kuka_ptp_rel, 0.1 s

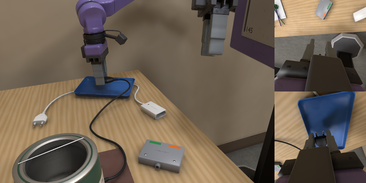R joints 109 13 52 63 101 87 -153, 604 -103 54, -5 1 -100, -24 -97 0, 34. L joints 129 45 78 128 -23 -131 116, 369 178 214, 15 34 -93, -14 -92 -36, 34. Torso joints 661. Camera 579 595 344, -12 -89 -45, -99 15 -3

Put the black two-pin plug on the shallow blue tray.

R: PTP_REL {A1 -0.73, A2 -0.20, A3 -0.02, A4 -0.30, A5 -0.08, A6 -0.59, A7 0.26}
R: GRIP(0.4)
